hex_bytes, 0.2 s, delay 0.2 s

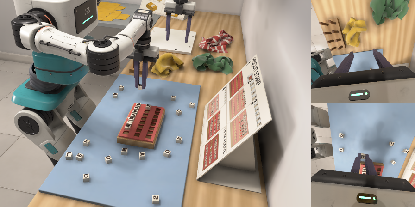R -31 570 1006, 0 100 0, 96 0 -27, 17. L 124 460 1261, 0 100 0, 98 0 -21, 77. Base. Camera 664, 3 55 84, 100 -5 0

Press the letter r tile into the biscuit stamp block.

6478E48037FC8017C4FFF80080080080080080066E800800800
